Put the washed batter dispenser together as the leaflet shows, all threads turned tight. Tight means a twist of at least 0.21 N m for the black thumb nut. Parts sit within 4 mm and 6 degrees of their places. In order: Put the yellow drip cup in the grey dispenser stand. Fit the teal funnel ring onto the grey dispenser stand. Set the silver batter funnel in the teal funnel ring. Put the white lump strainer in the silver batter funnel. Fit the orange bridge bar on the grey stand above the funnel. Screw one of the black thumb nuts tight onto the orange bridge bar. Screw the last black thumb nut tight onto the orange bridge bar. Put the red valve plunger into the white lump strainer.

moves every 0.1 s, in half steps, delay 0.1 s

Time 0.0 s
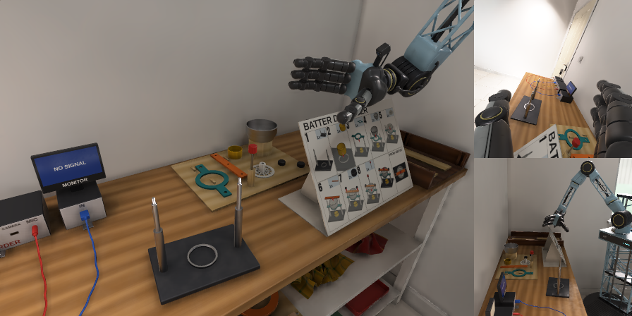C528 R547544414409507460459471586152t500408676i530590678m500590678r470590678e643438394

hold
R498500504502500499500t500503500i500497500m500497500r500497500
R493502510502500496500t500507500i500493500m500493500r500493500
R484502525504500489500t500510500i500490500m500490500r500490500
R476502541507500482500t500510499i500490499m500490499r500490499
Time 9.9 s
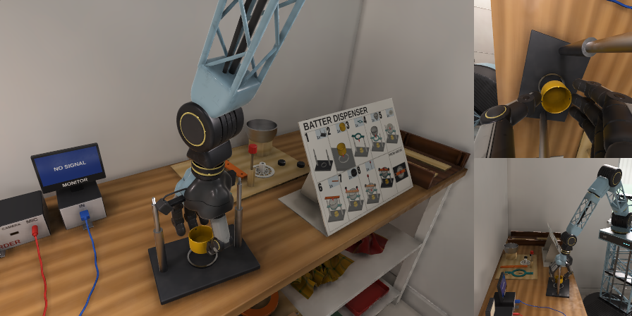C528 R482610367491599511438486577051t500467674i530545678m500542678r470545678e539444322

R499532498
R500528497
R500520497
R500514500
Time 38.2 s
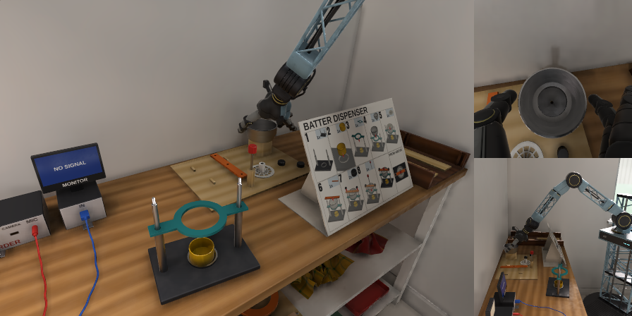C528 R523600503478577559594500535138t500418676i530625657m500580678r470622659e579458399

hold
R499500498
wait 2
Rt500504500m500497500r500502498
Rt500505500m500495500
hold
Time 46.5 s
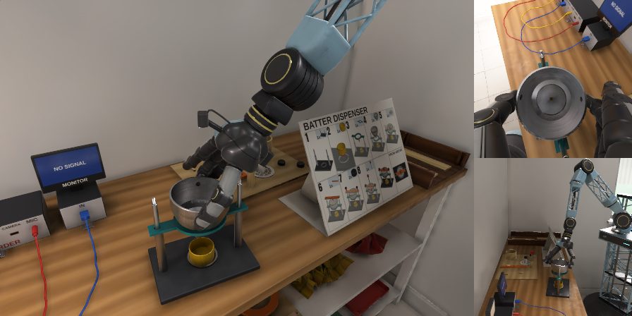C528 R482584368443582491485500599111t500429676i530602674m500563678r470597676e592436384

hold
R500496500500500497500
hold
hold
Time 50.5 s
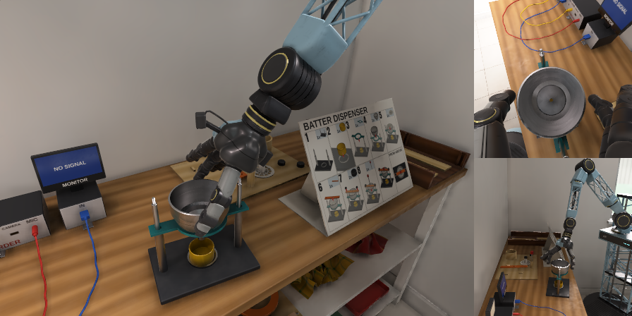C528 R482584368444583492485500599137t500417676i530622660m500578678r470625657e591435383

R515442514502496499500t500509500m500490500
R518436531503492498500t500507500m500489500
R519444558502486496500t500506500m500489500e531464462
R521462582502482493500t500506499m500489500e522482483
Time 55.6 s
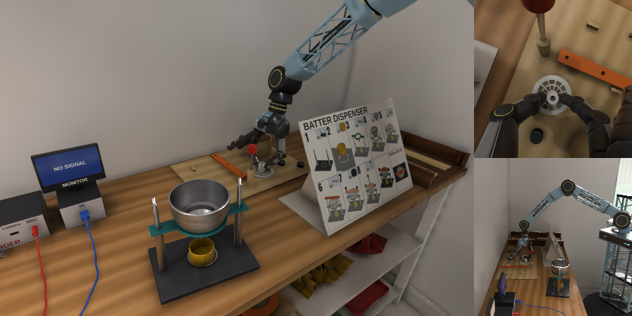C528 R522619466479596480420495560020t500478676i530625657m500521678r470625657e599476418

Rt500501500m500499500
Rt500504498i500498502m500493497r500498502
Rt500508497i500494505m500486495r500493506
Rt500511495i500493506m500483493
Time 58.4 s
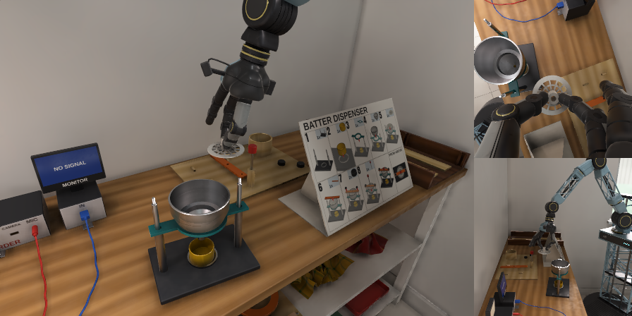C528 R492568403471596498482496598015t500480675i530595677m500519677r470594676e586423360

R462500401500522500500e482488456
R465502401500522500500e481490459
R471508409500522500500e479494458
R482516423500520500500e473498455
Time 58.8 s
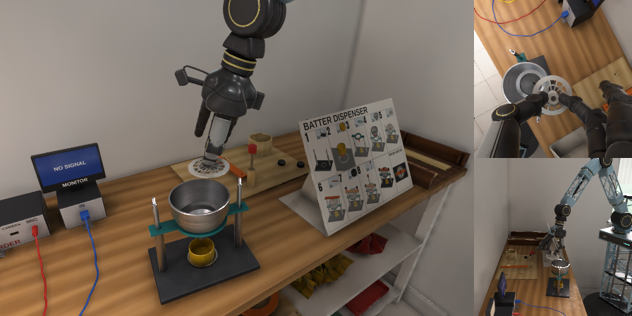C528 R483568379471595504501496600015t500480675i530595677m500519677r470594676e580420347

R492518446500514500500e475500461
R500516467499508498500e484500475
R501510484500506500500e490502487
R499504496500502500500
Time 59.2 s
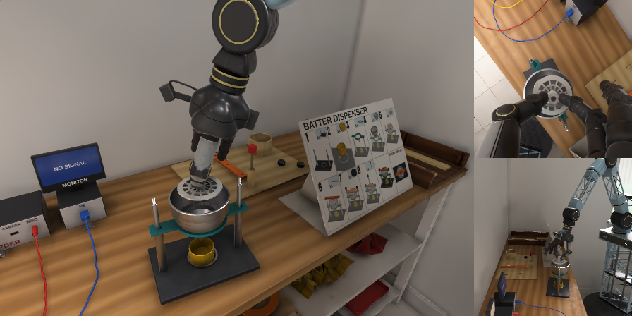C528 R481572368472596507511496599015t500480675i530595677m500519677r470594676e576420341

R500500500
hold
hold
hold
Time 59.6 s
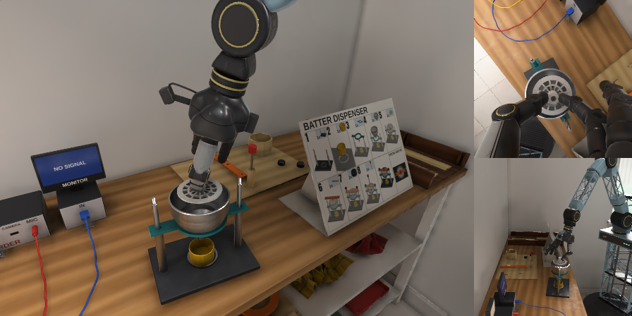C528 R481572368472596507511496599015t500480675i530595677m500519677r470594676e576420341

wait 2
R500508497
R500518497
R499532496503500500500
R499540496
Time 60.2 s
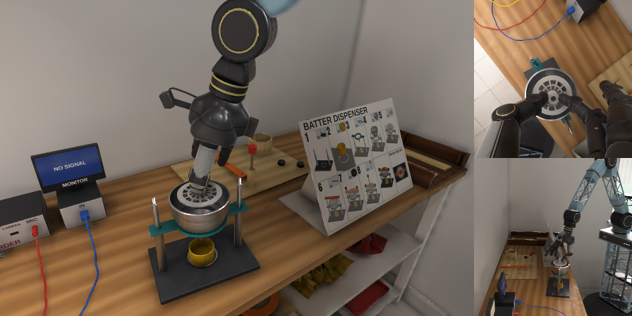C528 R481576368472596508511495599015t500480675i530595677m500519677r470594676e574421341

R500544493
R502540499501502502500
R500532500
R500522500
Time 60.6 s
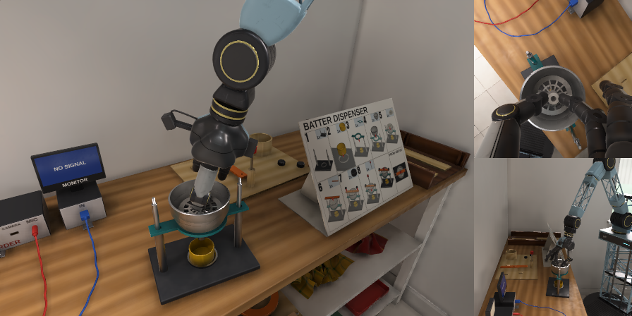C528 R481584367471595509512494599015t500480675i530595677m500519677r470594676e568425342

R500516500
R500512500
R500506500
R500502500
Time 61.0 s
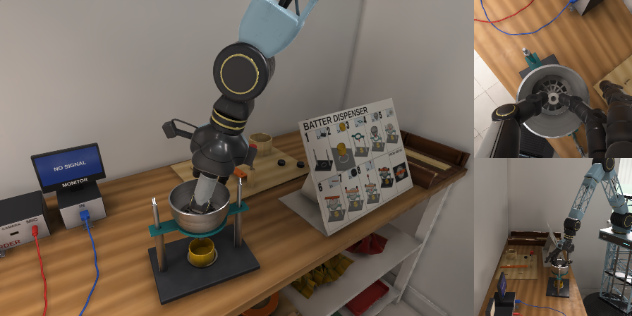C528 R481587367471595509512494599015t500480675i530595677m500519677r470594676e566426342

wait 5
Rt500506498m500492497
Rt500499500m500499500
Rm500501500
Rt500499500
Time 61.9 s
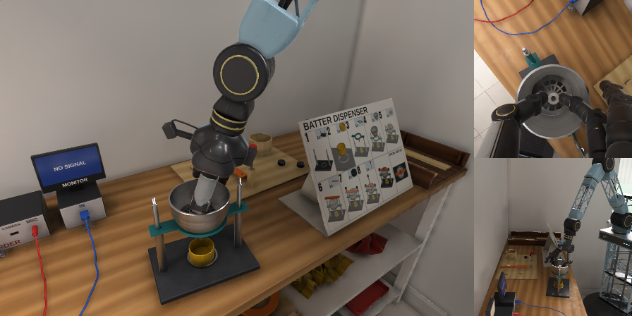C528 R481587367471595509512494599018t500479676i530595677m500521678r470594676e566426342

Rt500499500m500501500
Rt500498500i500502499r500502499
Rt500495500i500504498m500504500r500504498
Rt500494500
Rm500502500
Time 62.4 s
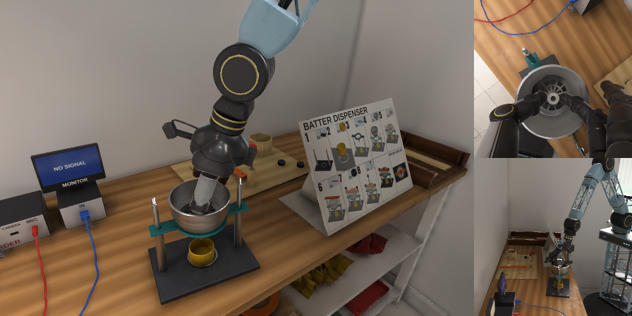C528 R481587367471595509512494599023t500476675i530597675m500522677r470597674e566426342

Rt500495500m500502500r500501500
R500498500m500503500
R500490500
R500476500m500504501
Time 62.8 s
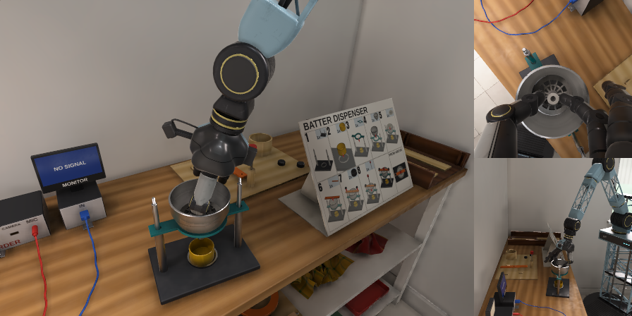C528 R481586367471595509512494599027t500472675i530598675m500523677r470598674e566426342

R500460500t500499500m500502501
R501452502t500501500i500508496r500507496
R502452509t500502500i500516490r500517490
R501460512i500516490r500520488
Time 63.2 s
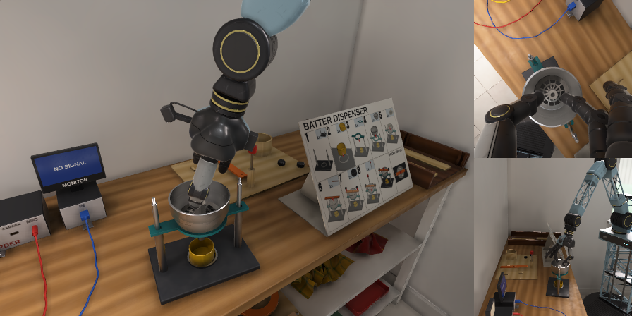C528 R481578367471595509512494599030t500472675i530603673m500525678r470601672e571422340

R501472512i500516489r500516489
R500486507i500512491r500510492
Ri500508494r500506495
Rr500504497
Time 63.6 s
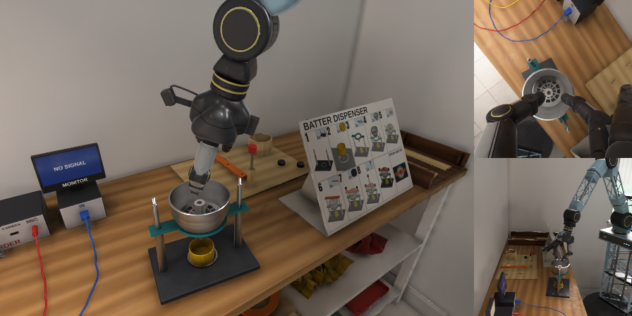C528 R481573369471595509512494599028t500473675i530622660m500525678r470621660e575420340

Ri500502498r500503498
hold
Rt500496502i500501499m500503501
Rt500481506m500519505
Rt500457506m500542505
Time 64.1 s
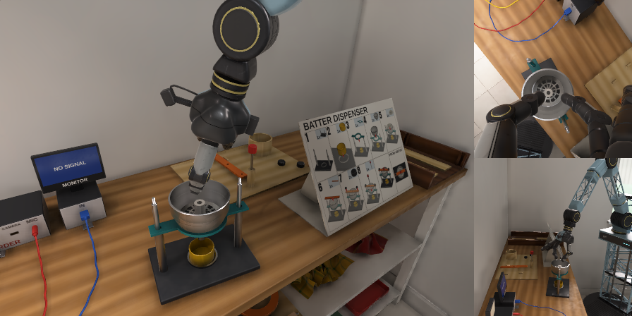C528 R481573369471595509512494599030t500472676i530624657m500525678r470625657e575420340

Rt500443500m500554500
Rt500455496m500546495
hold
Rt500485495
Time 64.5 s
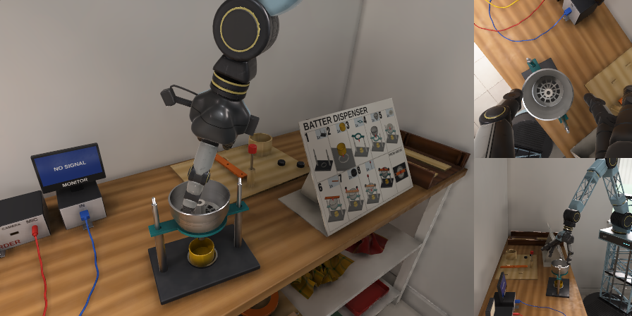C528 R481573369471595509512494599143t500418680i530624657m500584680r470625657e575420340

hold
Rt500495498
R501496504500496500500t500501499m500497500
R500492510500492500500t500506500m500494500
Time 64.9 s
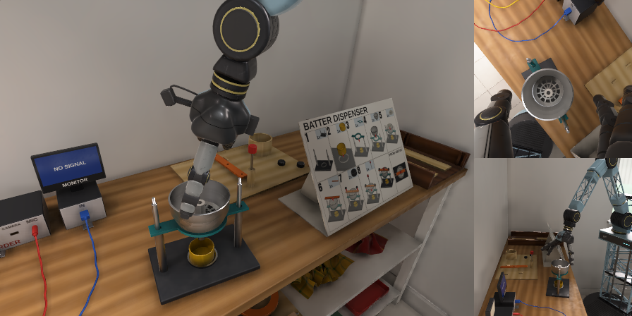C528 R481573369471595509512494599152t500408676i530624657m500590678r470625657e575420340

R501486524500484497500t500509500m500491500
R500482540499472496500t500510499m500490499e518506544
R498482557499462496500t500509499m500490499e518510557
R501490567499458496500t500508499m500490499e511518562
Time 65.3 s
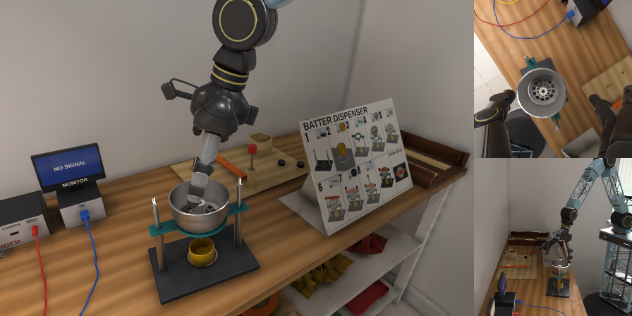C528 R481570376472596504495494600135t500419676i530624657m500578678r470625657e579421349

R501496574501454494500t500507500m500490500e509524568
R501506584501448494500t500507500m500490500
R501516597501442492500t500507500m500489500
R500528603502440493500t500507500m500489500
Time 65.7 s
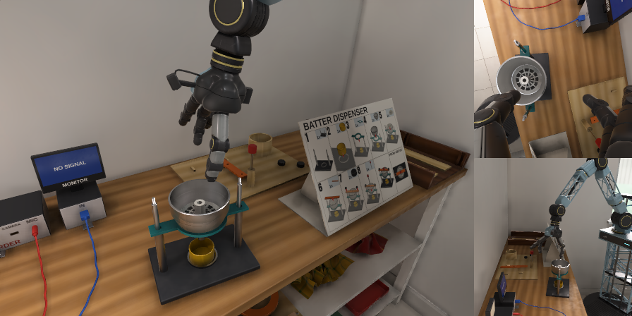C528 R482569390476597497465494593117t500427676i530624657m500567678r470625657e580426361

R495534599502442493500t500508500m500489500
R495538596504442495500t500508500m500489500
R492542596506442495500t500509500m500488498
R494546595506442495500t500509500m500488493
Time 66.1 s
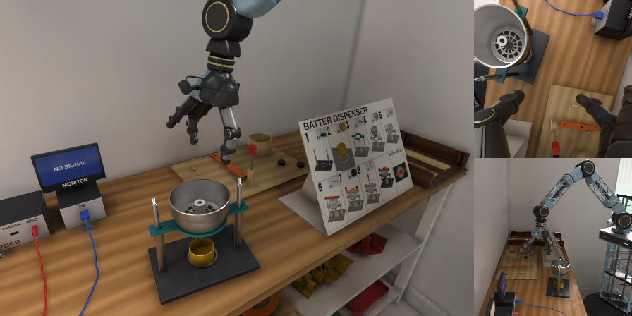C528 R481578414486598489424496565092t500436676i530624657m500552678r470625657e577444385

R493548590508440497500t500509500m500489488
R497552590508442497500t500509500m500490485
R502552589509442498500t500509499m500490489e491578557
R506552588509444498500t500509496m500496495e497576552
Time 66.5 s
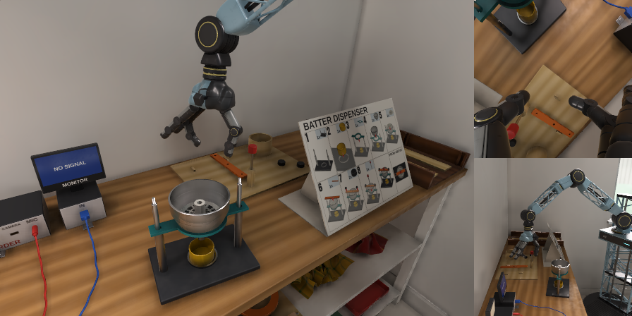C528 R481587431493599489405497531069t500445676i530624657m500537666r470625657e574457395

R513552588510446500500t500510490m500497498
R517552585508446501500t500511486m500497499
R521552584508446501500t500511486
R527552582510448503500t500510490
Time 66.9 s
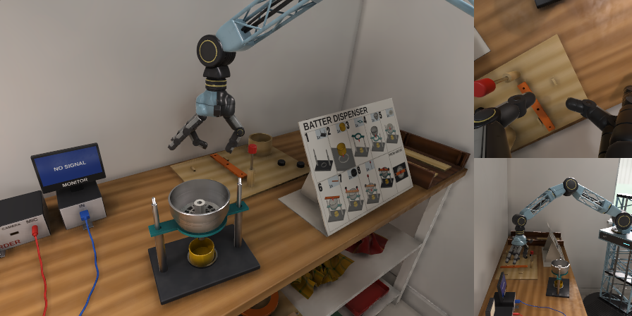C528 R483598450498600492401497489050t500458668i530624657m500532660r470625657e574473406

R528550577510452503500t500502501i500499501m500497499r500499501
R525542564508460504500t500495504i500500499m500500501r500499500
R520536550505468504500t500498499m500501500
R517524535504478502500t500503497i500501499r500501499
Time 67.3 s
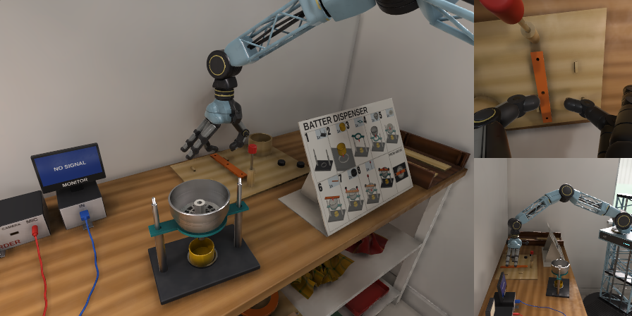C528 R489610467498600497412497452043t500463661i530623658m500529660r470622659e578487414

R510514523504486502500
Rt500499500m500499500
R501502502502498499500t500502499m500500501r500504496
hold
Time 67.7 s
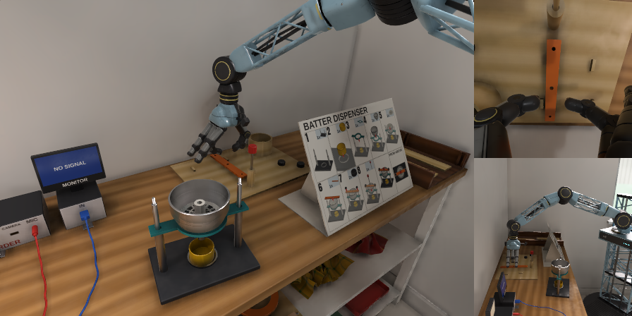C528 R491613472498600498417497444041t500466658i530625656m500530660r470622659e579489416

R500500500500500500500
Rr500504496
Rt500501500
hold
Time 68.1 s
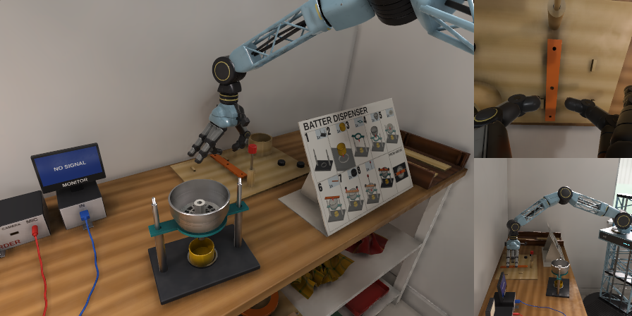C528 R491613472498600498417497444040t500467658i530625657m500530661r470621660e578489415

hold
R500508497
R500520497
R502534496500502500500
R503542498
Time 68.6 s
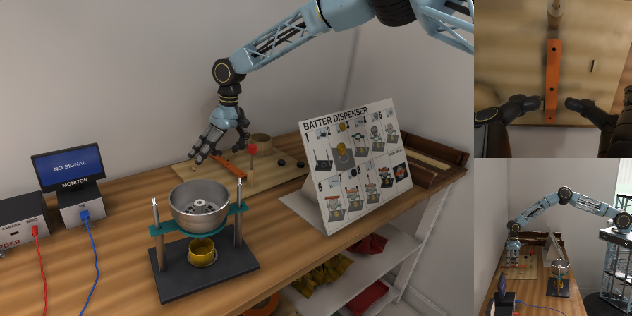C528 R491615471498600498417497444040t500467658i530625657m500530661r470621660e578490416

R500540497e499526508
R499534498
R500526500
R502520499
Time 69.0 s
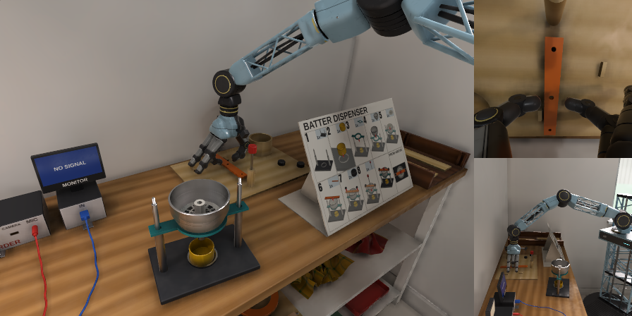C528 R491623471498600498417497445040t500467658i530625657m500530661r470621660e577495417

R502512499
R500504500
hold
hold
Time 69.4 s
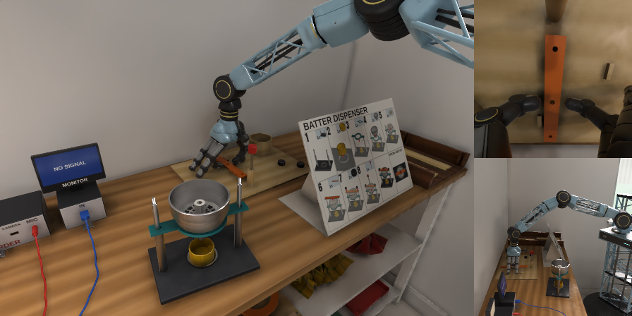C528 R492626471498600498417497445040t500467658i530625657m500530661r470621660e577497417

Rt500502500m500498499r500503497
Rt500505500m500494499
hold
Rt500504500m500495500
Rt500503500m500495500
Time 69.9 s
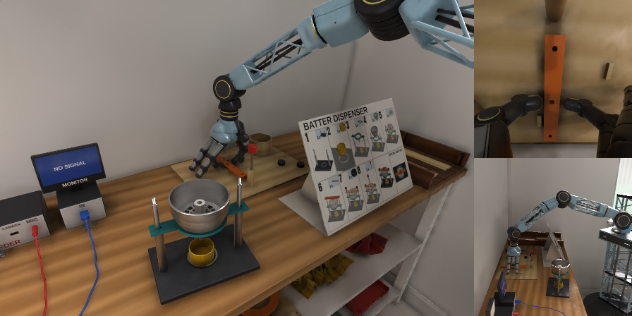C528 R492626471498600498417497445030t500472658i530625657m500525660r470620661e577497417

Rt500503500m500495500
Rt500503500m500495500
Rt500504500m500495500
Rt500501499m500498499
Rt500502498i500495504m500496497r500502498
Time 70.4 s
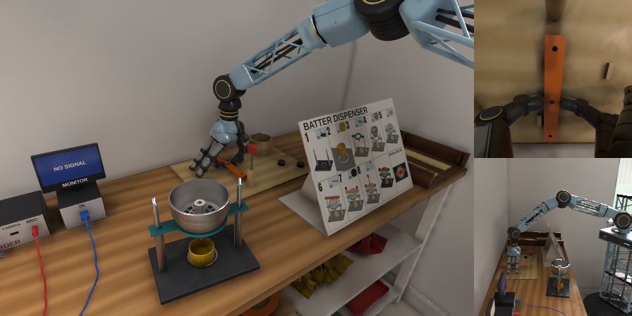C528 R492626471498600499417497445022t500474659i530625657m500520660r470620661e577497417

R500498500i500494505r500500499
R500492500t500503498i500494505m500495498
R500482500t500503499i500496504r500501499
R500466500t500503499i500495504m500494498r500502498
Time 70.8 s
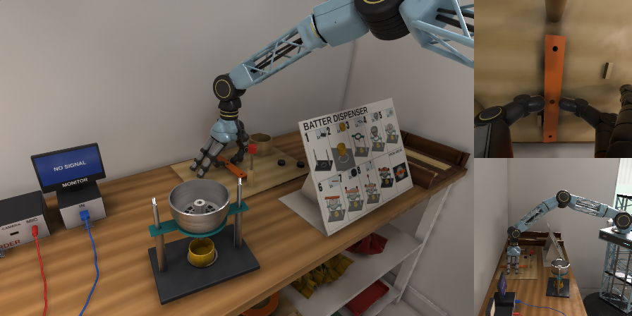C528 R492625471498600498417497445021t500475657i530619661m500519659r470616664e577496417

R502456499t500504499i500494504m500493498r500502498
R502460499i500497502m500492497r500502498
R502472499t500505498i500496503m500491496r500503498
R500488500t500506498i500496503m500490496r500503498
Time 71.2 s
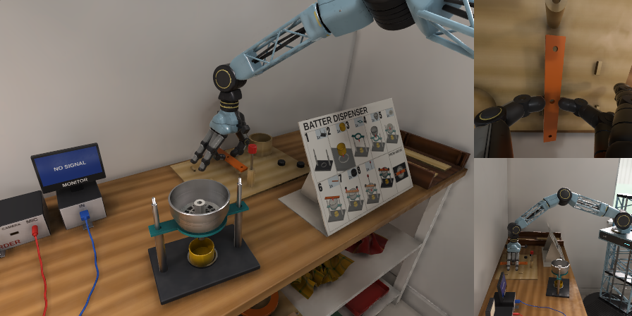C528 R492617471498600499417497445021t500475658i530614665m500519660r470613667e578490416

Rt500507497i500494504m500490495
Rt500508497m500489494r500500499
Ri500496502m500487494r500499501
R499498498t500509496i500496502m500487493r500498501
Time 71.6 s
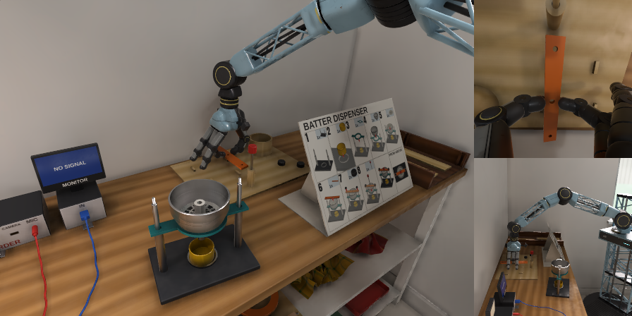C528 R492616471498600498417497445020t500475658i530608669m500519660r470614666e578490416

R496492495500504500500i500496502m500486493r500495503
R490484490499510498500i500496502m500485492r500497502
R483472478499520498500
R478462464497528500500t500510495i500496502m500483491r500504497
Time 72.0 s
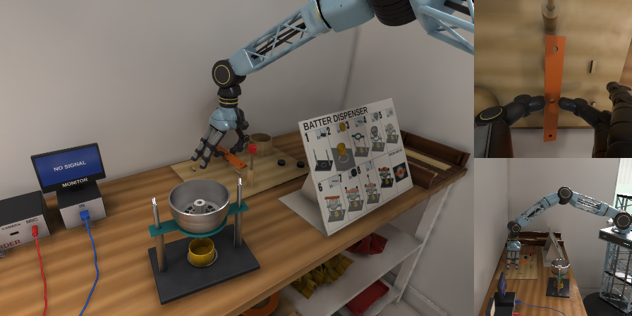C528 R490614469498600498414498449020t500475658i530603672m500519661r470607671e577488414

R475450444497538500500
R476442428497544500500t500511495i500496502m500482490r500502498e492432463
R479442413498546501500i500496502m500481489r500503498e493422458
R487444407500546500500i500496502r500503498e497416450
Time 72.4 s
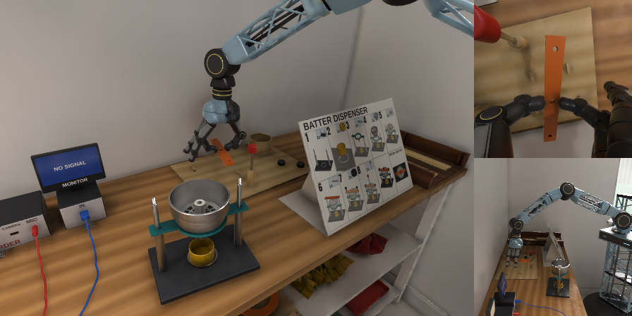C528 R485603456497600498403497476020t500475658i530599674m500519661r470605672e575474407

R491446404500546500500
R489448403500546500500t500512494i500497501
R492450403500548500500
R491452402500548503500
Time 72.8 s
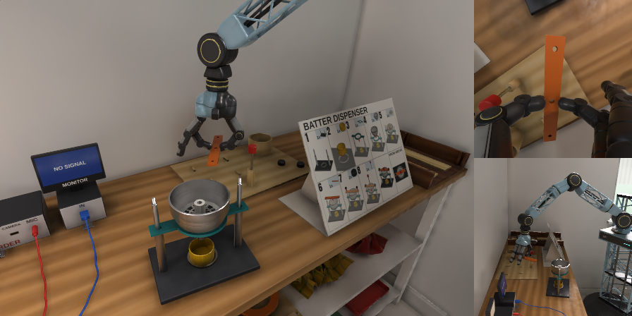C528 R482592436496600500401496511020t500475658i530595675m500519661r470605672e573455393

R491454402500548503500
R489456403500550500500
R489462398500550500500
R489466396500548500500e485450421
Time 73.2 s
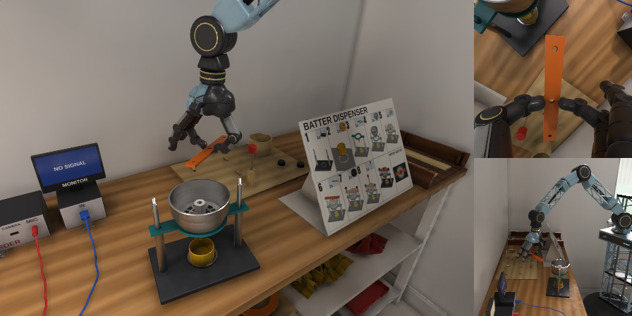C528 R480582415494600503412493547020t500475658i530594676m500519661r470605672e570441375

R492470396502548499500e484454422
R492476396502548499500e481460419
R492482393503546498500e479468418
R496486398502544496500e480474420
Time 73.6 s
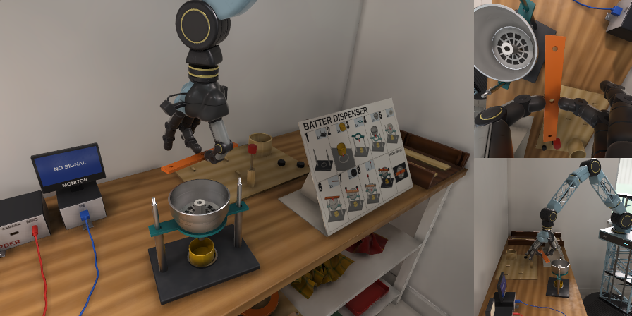C528 R478576393495600506434492575020t500475658i530594676m500519661r470605672e566432358

R498488414502538496500e482480433
R498494431502528496500
R498496454502518496500
R498498471500512497500
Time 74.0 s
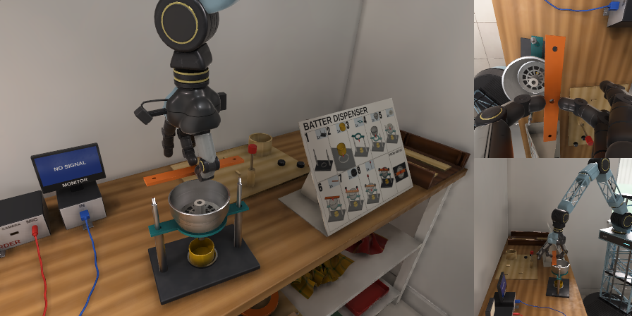C528 R478574377499600509453492588020t500475658i530594676m500519661r470605672e564429348

R500498487
hold
hold
hold
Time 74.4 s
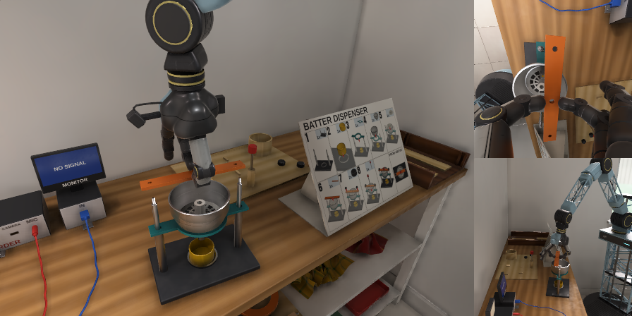C528 R478574373501600509458492590020t500475658i530594676m500519661r470605672e563429345

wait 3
R502500499
R502502496501500502500
R504504492504500502500
R506504488504500502500
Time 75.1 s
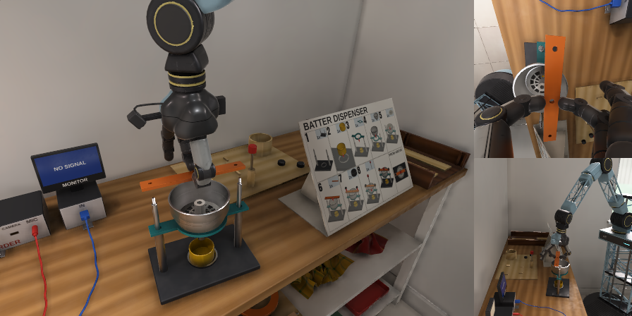C528 R478574372500599510458491590020t500475658i530594676m500519661r470605672e563428344

R506504485504500502500
R506504485504500502500
R506504485505500504500
R504504489
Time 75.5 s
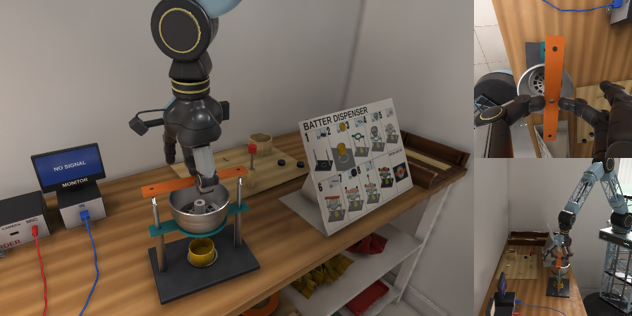C528 R479575369498599513458487590020t500475658i530594676m500519661r470605672e563427340

R506504491
R504504495501500502500
hold
hold
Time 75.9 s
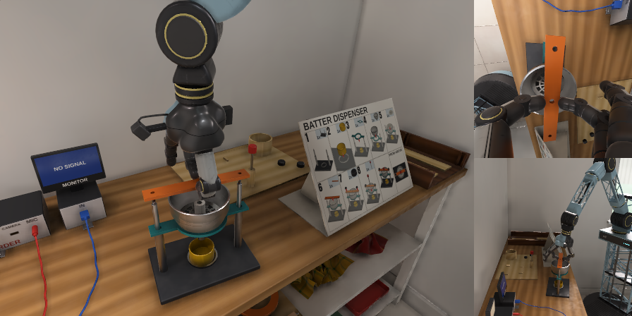C528 R480576368497599514458485590020t500475658i530594676m500519661r470605672e564426339

hold
hold
hold
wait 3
R500500500503498500500
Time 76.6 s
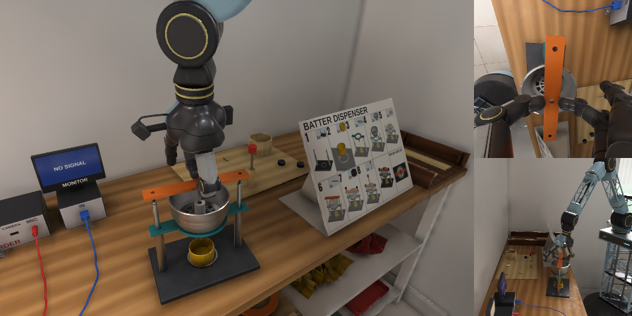C528 R480576368497599514458486590020t500475658i530594676m500519661r470605672e564426339

R500502497
R500504497503500500500
R500508500503500500500
R500510500
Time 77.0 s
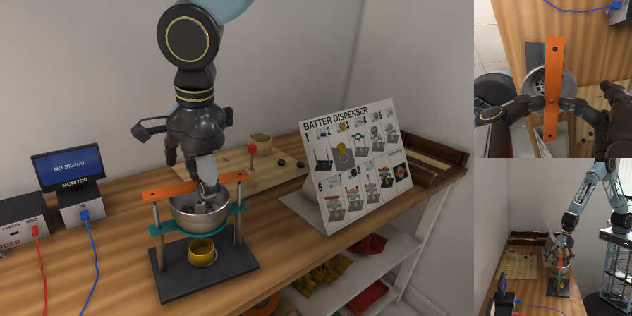C528 R480577368496599517458483589020t500475658i530594676m500519661r470605672e563426338

R500512500
R501512502
R501514502
R502512499
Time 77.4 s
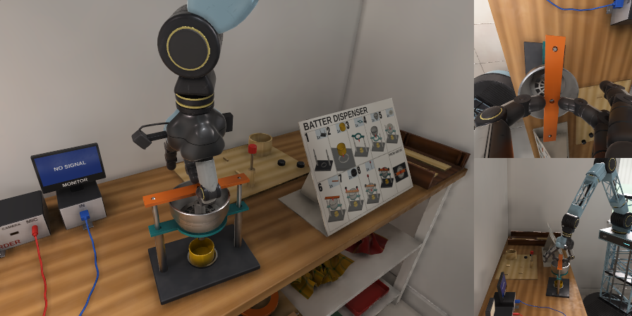C528 R480580368496599517458483589020t500475658i530594676m500519661r470605672e561428338

hold
R500502500
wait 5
Rt500506498m500490495r500501499
Rt500501500m500499500r500501500
Rt500499500m500501500r500501500
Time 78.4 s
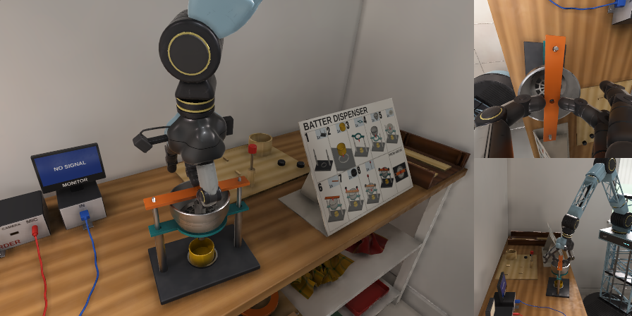C528 R480580368496599517458483589020t500475658i530594676m500519661r470604673e561428338

hold
Rt500498500m500502500
Rt500498500i500502499m500502500r500501499
Rt500494500i500506498m500507500r500504497
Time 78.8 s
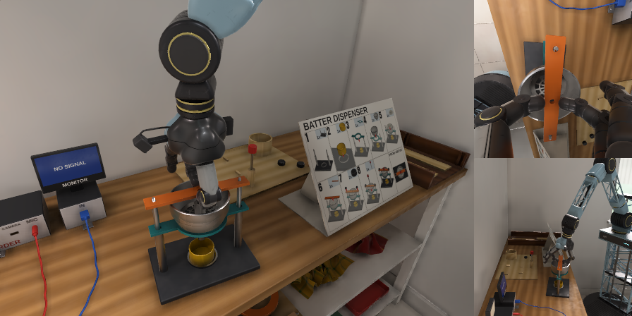C528 R480581368496599517458483589023t500474658i530595676m500520660r470605672e561428338

Ri500517491m500508500r500507495
Rt500497500i500520489m500505500r500515489
Rt500501500i500519488r500514490
R500496500i500513490
